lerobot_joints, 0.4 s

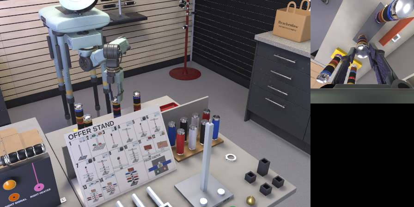R joints -25 121 94 60 61 102 -167, 820 -86 192, 0 0 -100, 77 64 0, 37. Torso joints 528. Base. Camera 2056 -602 918, -74 45 -50, 52 85 -1
{"j1.pos": -24.7, "j2.pos": 120.6, "j3.pos": 94.1, "j4.pos": 59.6, "j5.pos": 61.1, "j6.pos": 102.0, "j7.pos": -166.8, "grip.pos": 31, "t1.pos": 528.0, "forward.pos": 0.0, "left.pos": 0.0, "turn_left.pos": 0.0}

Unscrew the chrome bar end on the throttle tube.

{"j1.pos": -24.8, "j2.pos": 118.3, "j3.pos": 90.1, "j4.pos": 59.6, "j5.pos": 64.9, "j6.pos": 104.0, "j7.pos": -129.6, "grip.pos": 39, "t1.pos": 528.0, "forward.pos": 0.0, "left.pos": 0.0, "turn_left.pos": 0.0}
